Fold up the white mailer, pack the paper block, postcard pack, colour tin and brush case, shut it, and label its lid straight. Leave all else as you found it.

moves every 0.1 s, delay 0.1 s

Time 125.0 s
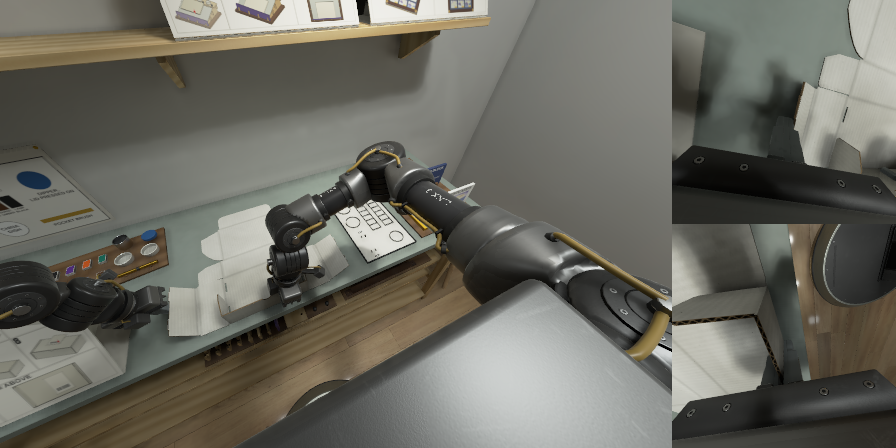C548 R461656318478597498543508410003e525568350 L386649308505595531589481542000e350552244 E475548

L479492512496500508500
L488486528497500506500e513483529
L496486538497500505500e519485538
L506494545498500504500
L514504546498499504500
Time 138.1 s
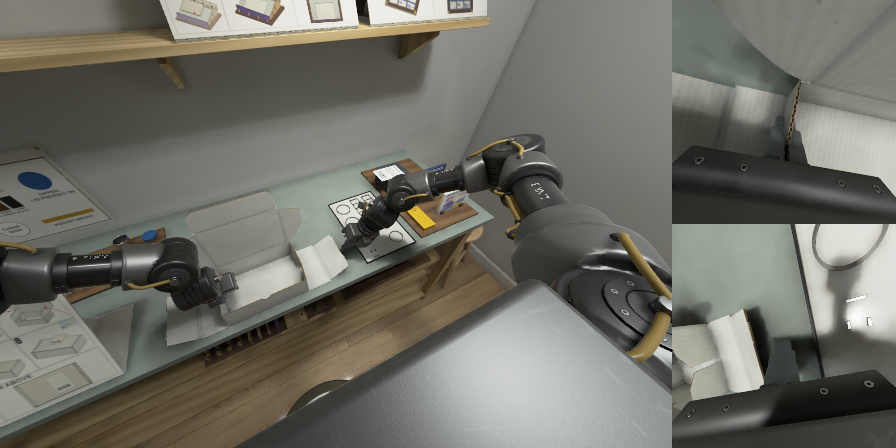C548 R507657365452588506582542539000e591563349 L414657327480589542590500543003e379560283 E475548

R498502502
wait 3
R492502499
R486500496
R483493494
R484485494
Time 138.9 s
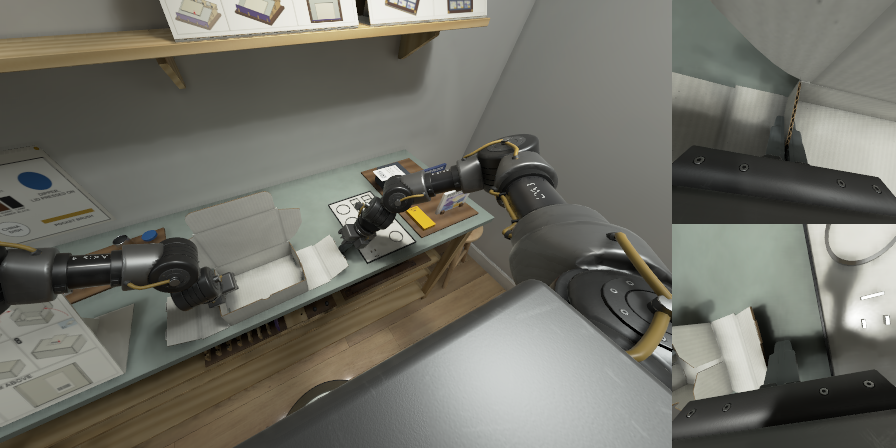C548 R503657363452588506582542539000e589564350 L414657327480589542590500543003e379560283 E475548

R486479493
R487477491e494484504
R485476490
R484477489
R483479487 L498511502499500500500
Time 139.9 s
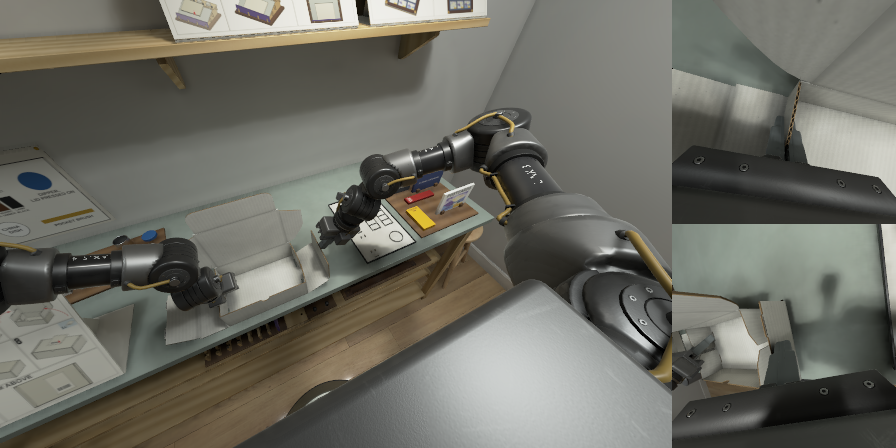C548 R487636352452588507582542539000e579553354 L414658328480589542590500543003e379560283 E475548

R474501491504502503540e477503504 L498511501
R474508492503502504540e479509503
R474513494501501504539e482515502
R474513496499501504500e480515500
R475513497
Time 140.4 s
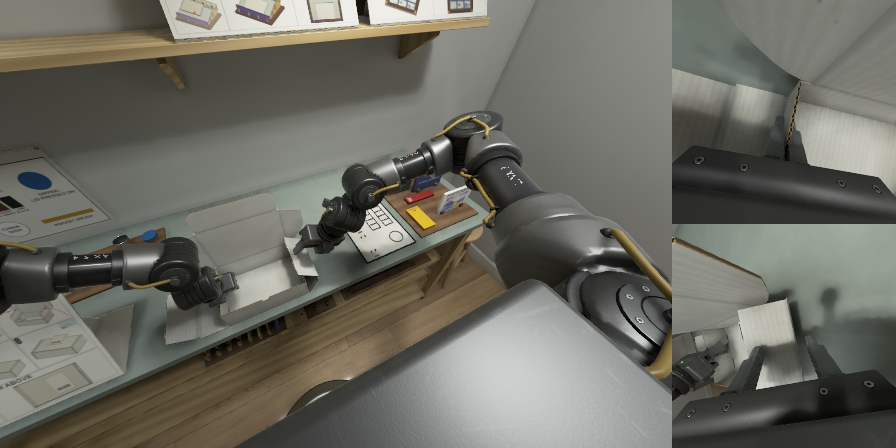C548 R475637347447584513581545538066e568555356 L414658328480589541590500543003e380560283 E475548

R476512498501500499491
R479512500503500495500
R481512502506501492489
R486514503508502488500
R490514503510502486490
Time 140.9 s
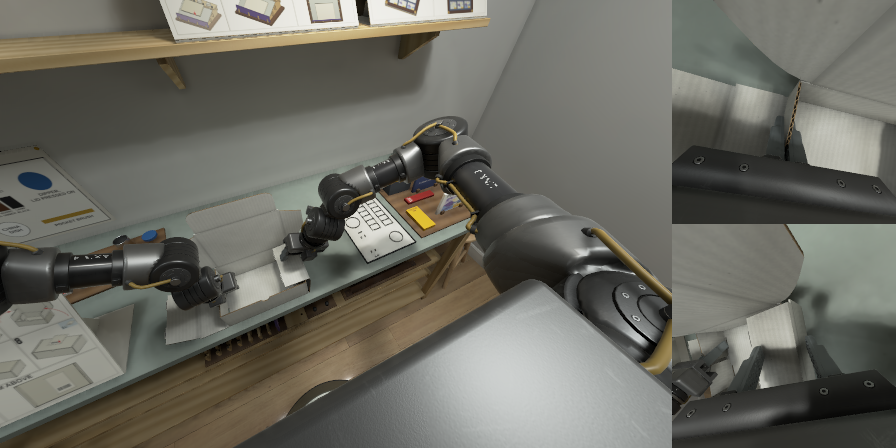C548 R465642346452586517583538540059e554558356 L414658328480589541590500543003e380560283 E475548

R495515504510501485500
R499516503510500485483
R502518504509500486500
R502520503508501488500
R502523503506501490500
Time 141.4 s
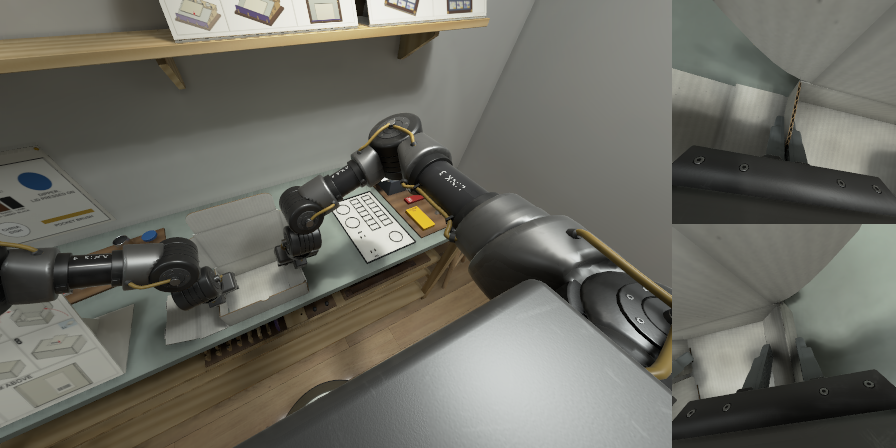C548 R465649347474591532590511543033e531555353 L414658328480589541590500543003e379560283 E475548

R504522504505500492486
R506517506505500496500
R504515506504500500500
R503515506503500501500
R503515506503500501500
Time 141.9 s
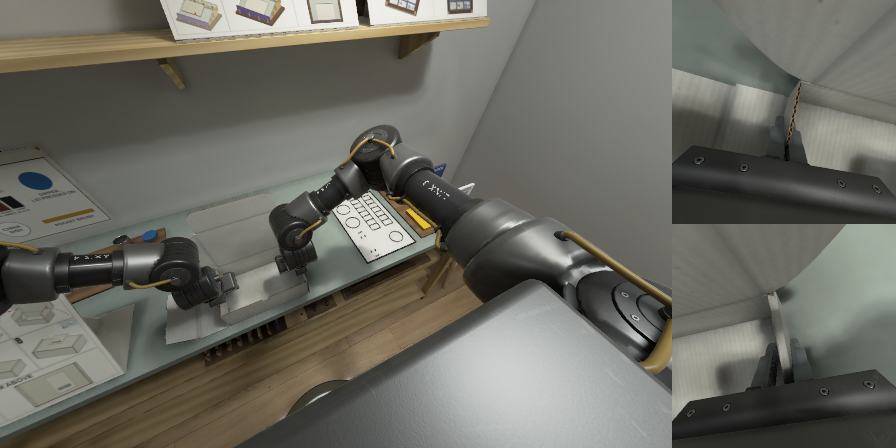C548 R466655348481590540591500542019e522560350 L415658328480589541590500543003e380560283 E475548

R503515506
R503514506502499501488
R503512507503499501500
R503511507
hold
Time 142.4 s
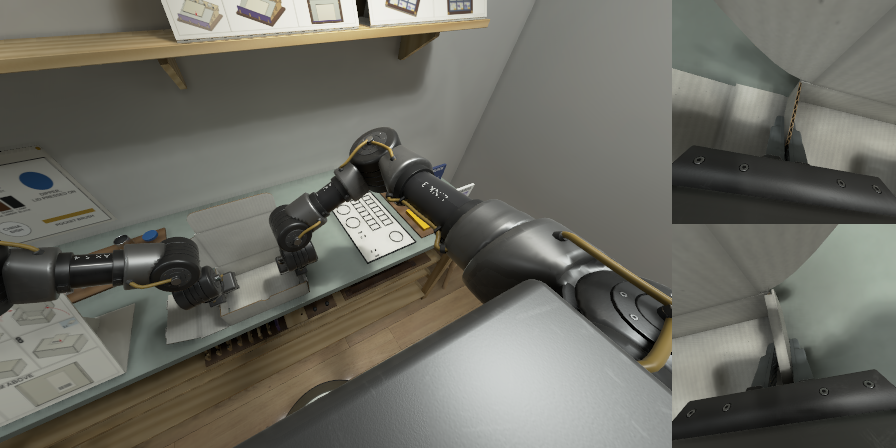C548 R467657348482590540591500541016e522561350 L415658328480589542590500543003e380560284 E475548

Re498504499
R500511506
R500511506504499501504
hold
R501511506
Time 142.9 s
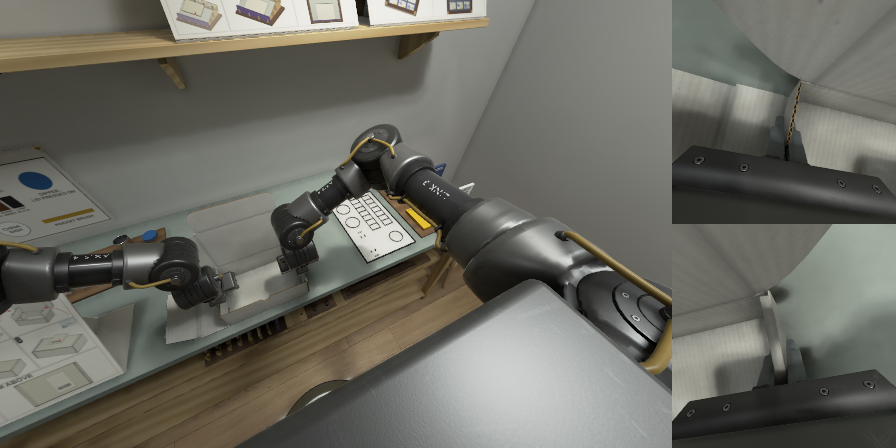C548 R467656349482590540591500542009e523560351 L414657328480589542590500543003e380560284 E475548

hold
hold
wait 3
R500508506504499502487 L498509501
R500506505 L498507501
R499504505 L498505501
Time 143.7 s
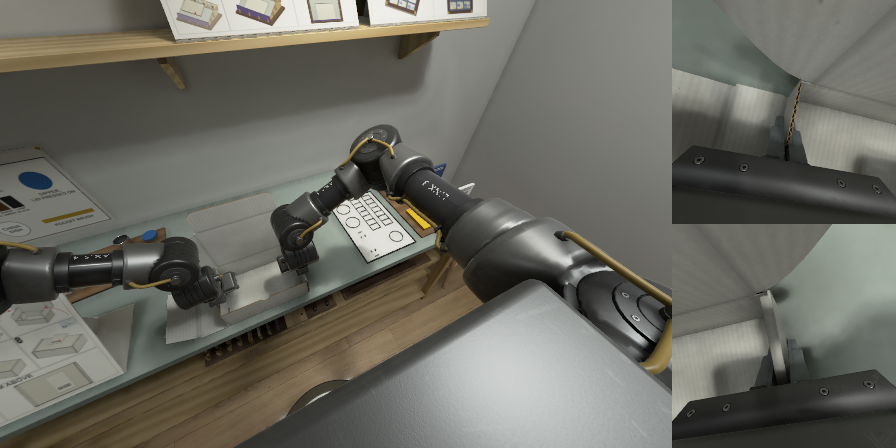C548 R468656349482590540591500542013e522560350 L415657328480589541590500543003e380560283 E475548

R501502506 L499503502
R507502510 L506503506
R516502515 L515503511
R528502520 L526503517
R537502525 L535503522
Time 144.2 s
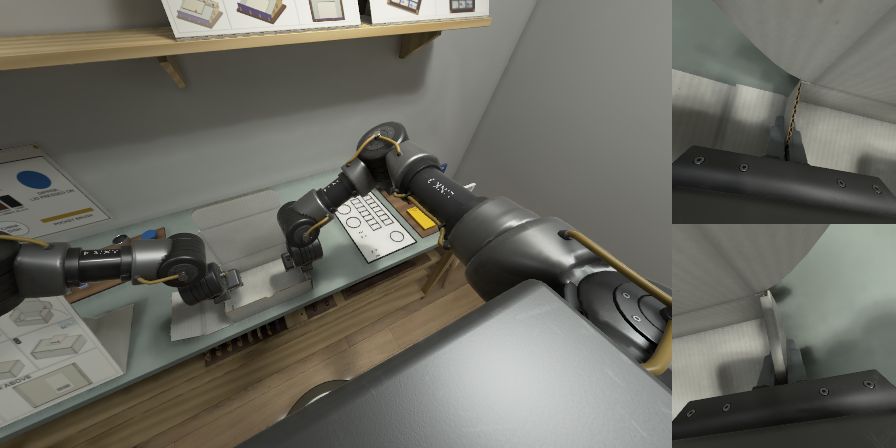C548 R472656351481590540591500542009e527559351 L419657330480589541590500543003e383559284 E475548

R541502527 L539503525e539504523
R541502528 L539503525
R540502528 L539503525
R539502527e548496506 L537504524
R534502523503500501500e540496503 L532503520
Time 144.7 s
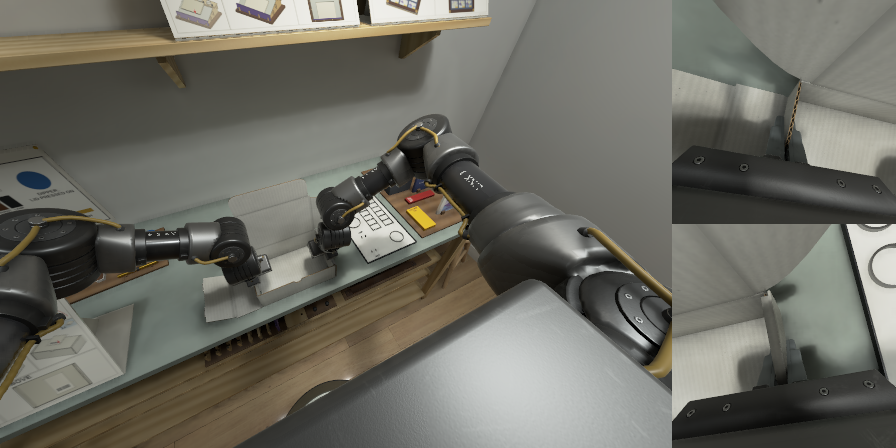C548 R490656362481590540591500542009e548557355 L437657342480589541590500543003e401561294 E475548

R526502518 L524504515
R515504511 L513505508
R506505506 L504506503499500500500
R502506503
hold
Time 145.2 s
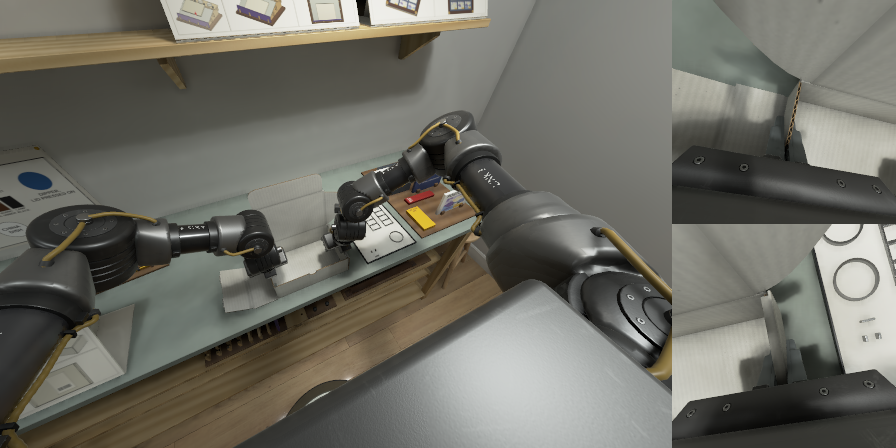C548 R498657368481590540591500542009e559556356 L445658347480589541590500543003e412563298 E475548

hold
R502506503503500501510 L499505500498500499520
R502507503503500501504 L499504500497500499500
L499503500496500498500
L499498500495500498500
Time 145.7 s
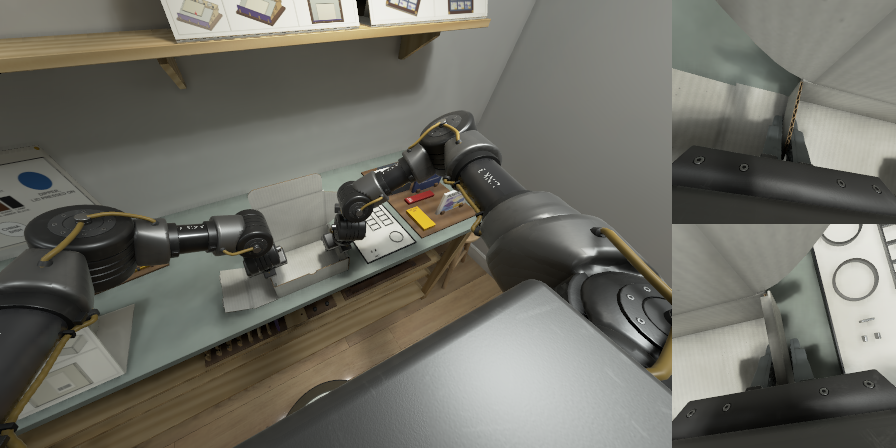C548 R498657368482590541591500542019e559556356 L445658347481590540590500543015e411563298 E475548

L500483499495500498500
R501508503 L502467497494500497500
L503457496493500497500
L500459494493500496478
L487470489496500494500
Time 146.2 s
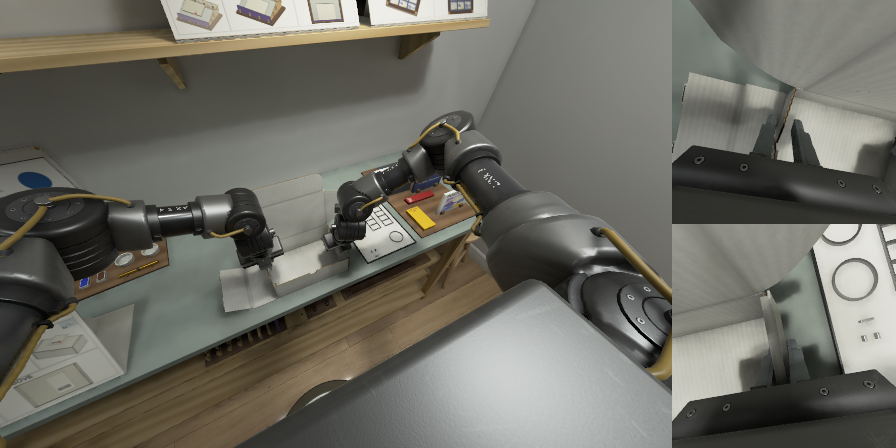C548 R499657368482590540591500542013e559556356 L446645345485594531591500543023e408555298 E475548

L471483483499500492500
L459492478501500490500e437493469
L455496477502500488500
L456501478502500488500
L458507479503500488500
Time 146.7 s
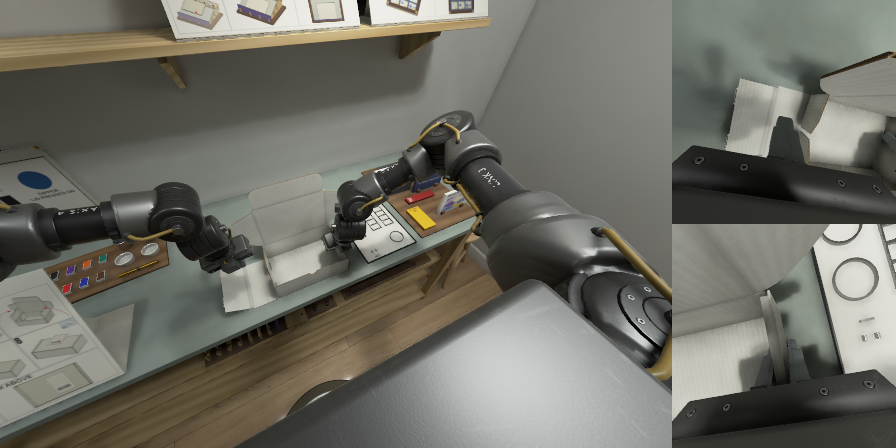C548 R499656368482590540591500542013e559556356 L430637335500595531589486542000e386549287 E475548

L462517481504501489500
L464525482504500489500
L468532485504500489500
L473534488505500489500
L483535493504500491500
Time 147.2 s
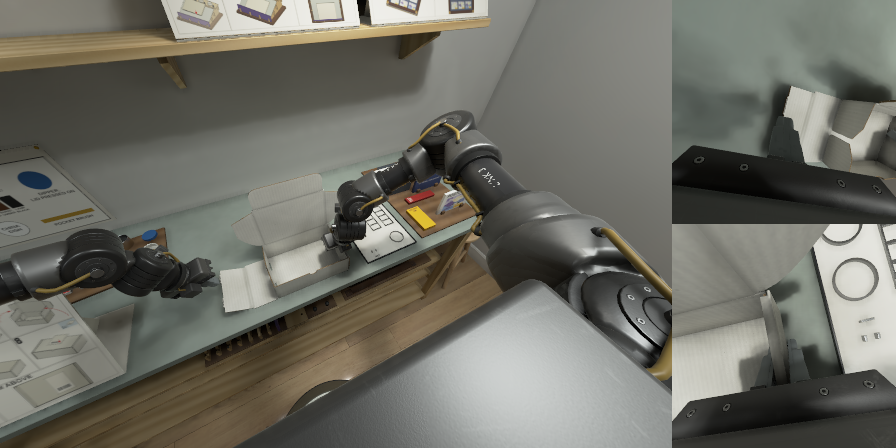C548 R499656368482590540591500542013e560556356 L412648326518591537585467541000e361559262 E475548

L494532498503500493500e494523482
L501521502502500496500
L501510502
hold
hold
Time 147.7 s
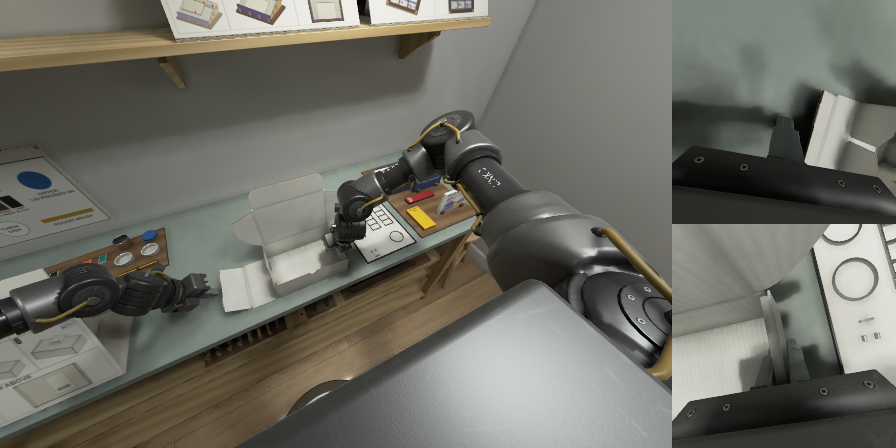C548 R499656368482590540591500542013e559556356 L409658325526588541582458539000e357569253 E475548

hold
hold
L501500502
L501501503
L501501504
hold
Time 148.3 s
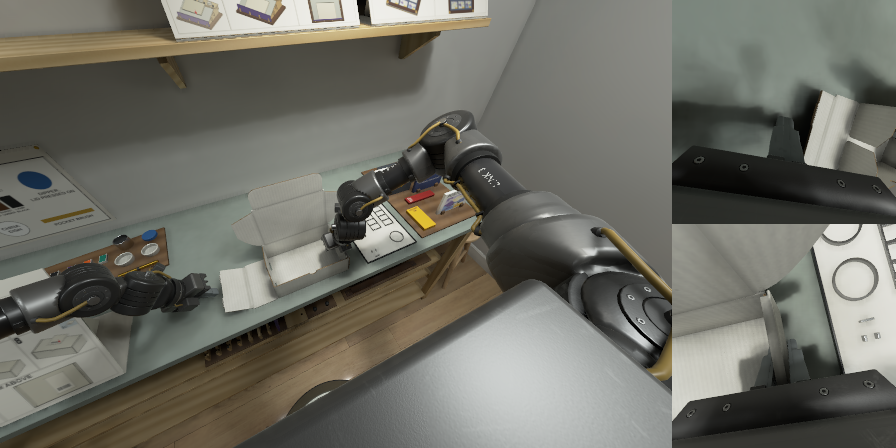C548 R499656368482590540591500542013e559556356 L409658325525588541582458539000e357569253 E475548

hold
hold
L507501504
L514500508
L517493509
L515485508
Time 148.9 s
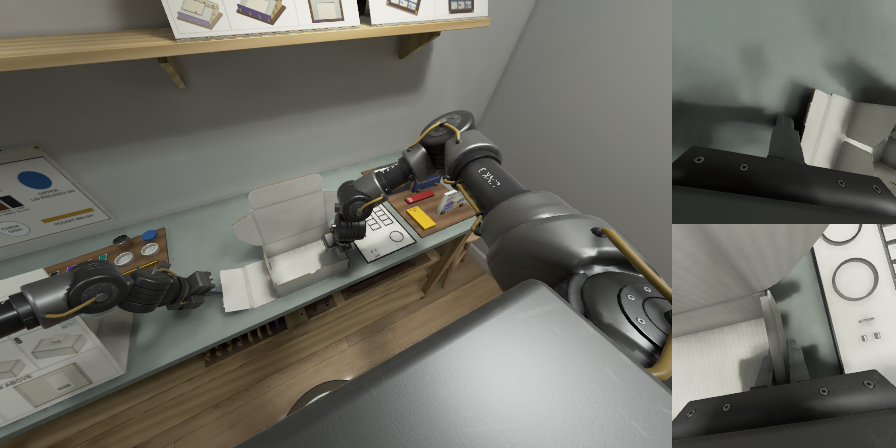C548 R499656368482590540591500542013e559556356 L413658327526588541582458539000e358570256 E475548

L515478506
L516476504
L518475504
L520476505
L521478506
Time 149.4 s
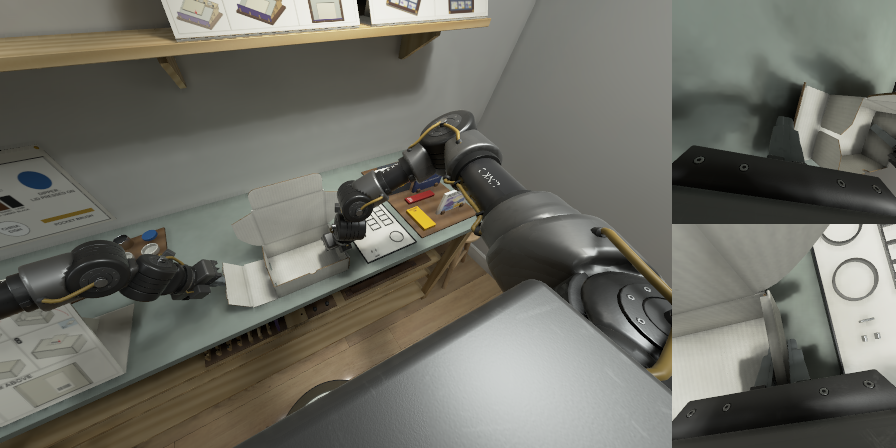C548 R499656368482590540591500542013e559556356 L420646329525588541582458539000e360564260 E475548

L523479506e511484518
L524481508
L526484510500500500540
L525488512501499501540
L525492513503498502540
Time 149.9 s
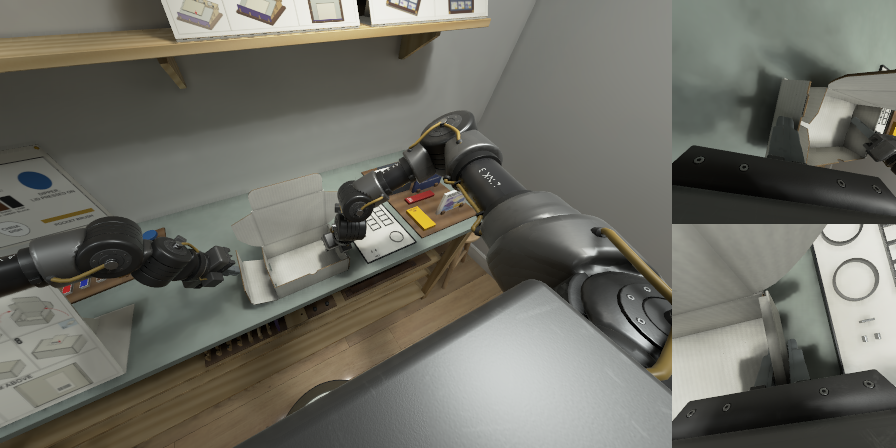C548 R499657368481590540591500542013e560556356 L432637332525588541582458539003e365558268 E475548

L524499514505498502540
L524507516506498500540
L522513516504499498530
L520514517502499497500
L518512517501500499500
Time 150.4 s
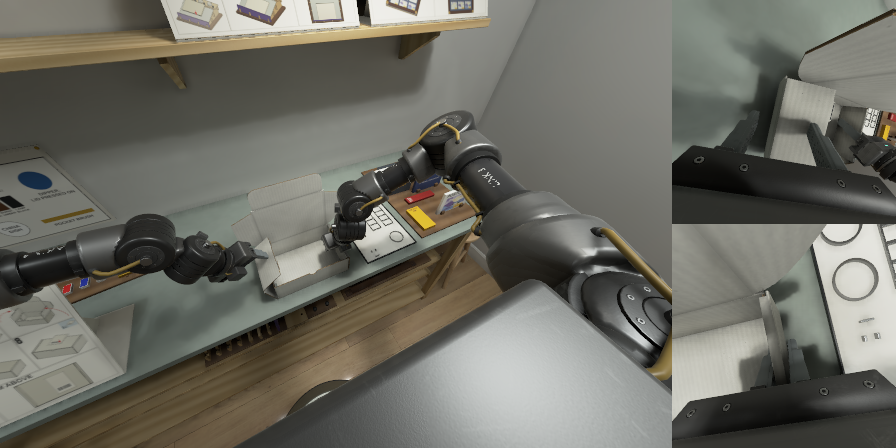C548 R499657368482590540591500542013e559556356 L443638338524584549581455538069e373561276 E475548

L517512517500500502491
L515511516499499506500
L511513515497499509490e532495525
L506514512496499514500
L503514510495499516489
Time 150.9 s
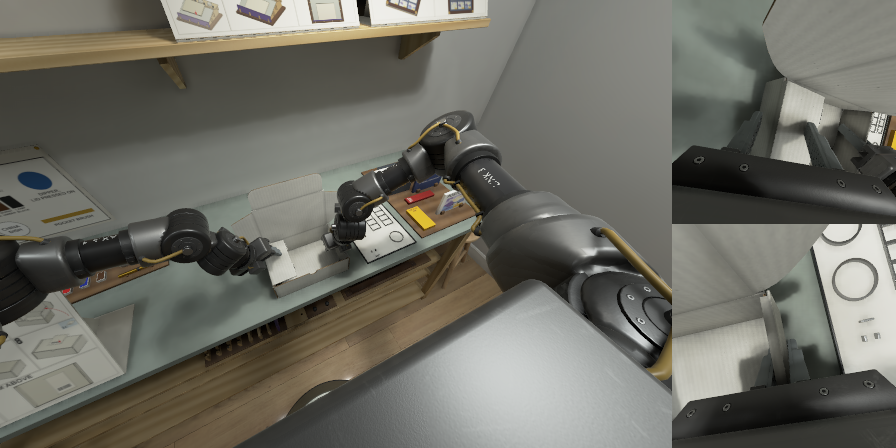C548 R499657368482590540591500542013e559556356 L450643345517586547584462539059e384564285 E475548

L501515505495499518500
L499516503495499517484
L497518500495499516500
L499520500496499512500
L497522499496500511500
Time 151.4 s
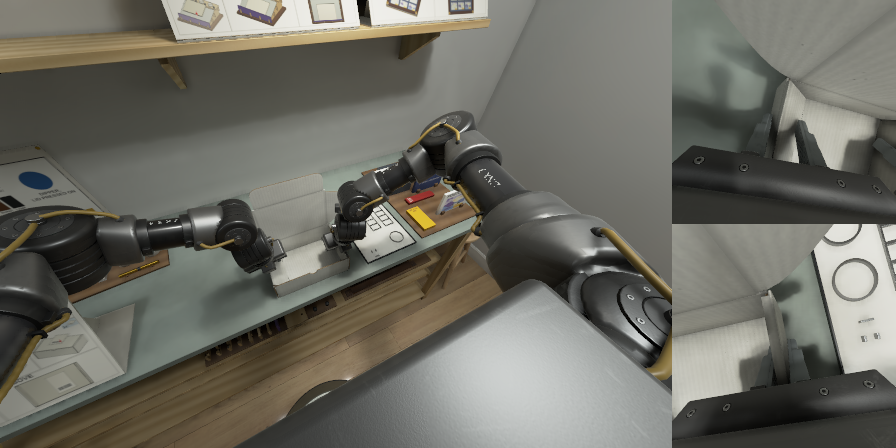C548 R499657368482590540591500542013e559556357 L450650346491591541590489542033e403561296 E475548

L495521499498500509485
L492517499500500507500
L493515500502499504500
L494515502503500502500
L494515502
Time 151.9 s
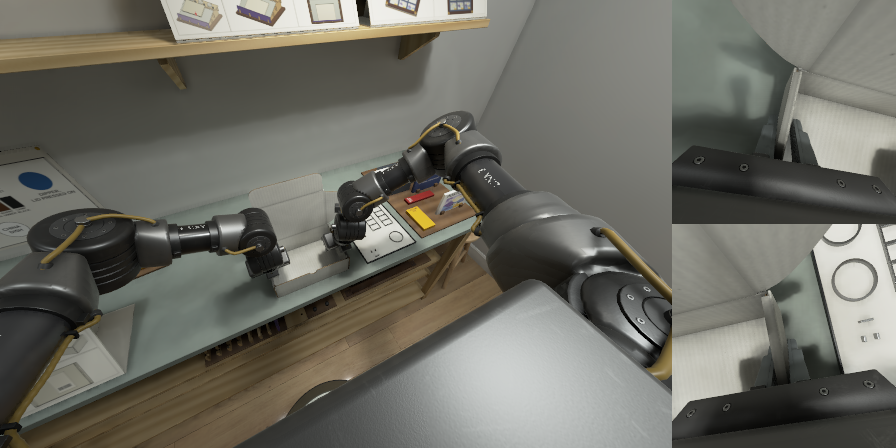C548 R498657369482590540591500542013e559556357 L447656346481590540590500543019e411565298 E475548

L495516502
L494515502503500502490
L494514502504501502490
L494513502504501502490
hold
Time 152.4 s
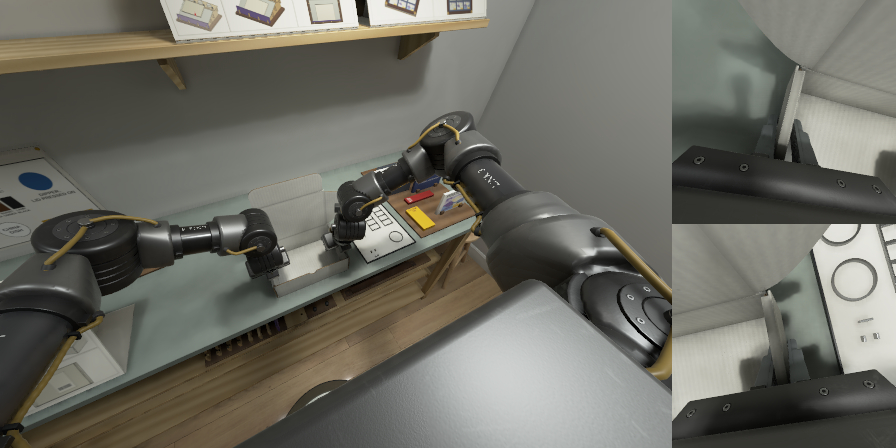C548 R498657369482590540591500542013e559556357 L447657345480590539590501544019e411566298 E475548

L494512503
hold
L494511503504502501504
L494511503504502502500
L493511502
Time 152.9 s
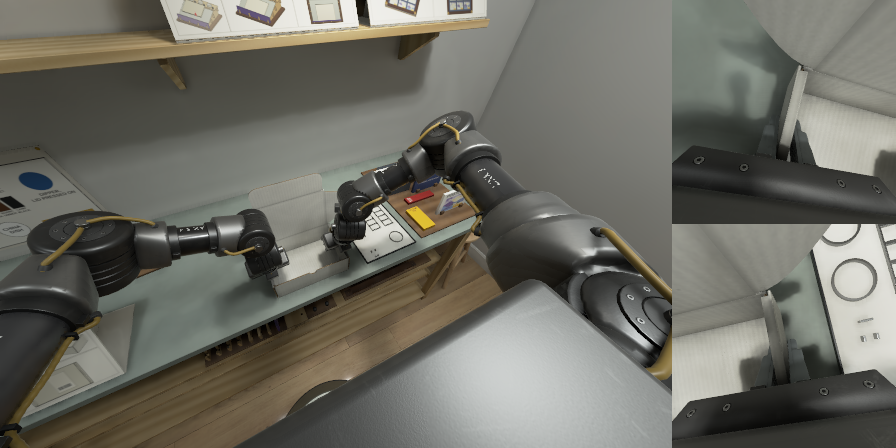C548 R498657369482590540591500542013e559556357 L447657345481590539590499544016e410566298 E475548

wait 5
L494512503504502503490
hold
hold
hold
hold
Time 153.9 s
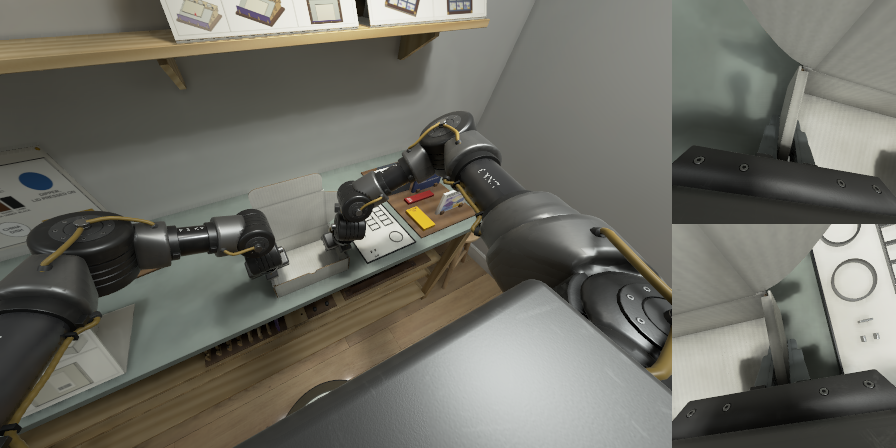C548 R498657369482590541591500542013e559556357 L447657345482590539590499544012e410566298 E475548

L496512504504501503503
hold
hold
hold
hold
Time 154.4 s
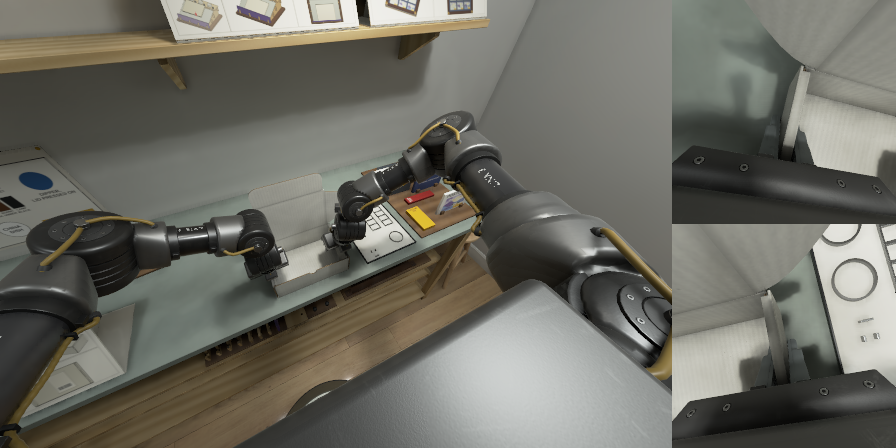C548 R498657369482590540591500542013e559556357 L446657345481590539590500543013e410566298 E475548

L496511504
hold
hold
R500505502501499501517 L497508503503500501517
R500503501500500500500 L497504503502500501500
R500500501499500500500 L498501503501500501500
